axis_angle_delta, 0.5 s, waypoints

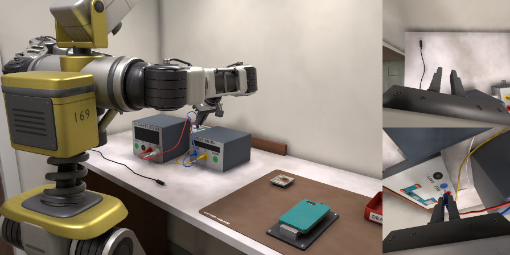R 624 -45 104, 24 50 -83, -90 44 2, 11. L 450 232 159, 28 41 -87, 82 -57 0, 21. Base. Camera -564 -571 435, 87 41 -26, 43 -90 0

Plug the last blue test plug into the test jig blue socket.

right position: 0.1 0.0 -1.1; rotation: 0.12 0.99 0.00 0.5; gripper: 0.0
left position: 0.0 0.0 0.0
base: 0.0 0.0 0.0
